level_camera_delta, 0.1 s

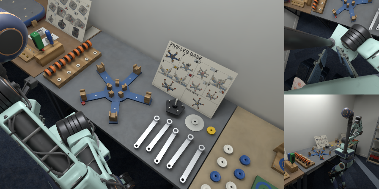R -329 627 342, -18 93 31, 98 19 2, 39. Base. Camera 1091, 3 80 59, 100 -4 0

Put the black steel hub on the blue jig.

R546489522504501501500 B500500500
